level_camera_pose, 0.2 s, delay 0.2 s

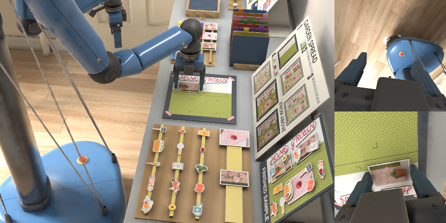R 76 937 1181, 0 100 0, -99 0 12, 79. L -205 915 1457, 0 100 0, 23 0 -97, 94. Base. Camera 953, 0 67 74, 100 0 0
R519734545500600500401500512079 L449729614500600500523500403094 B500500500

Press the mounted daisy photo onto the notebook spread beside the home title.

R519734545500600500401500512094
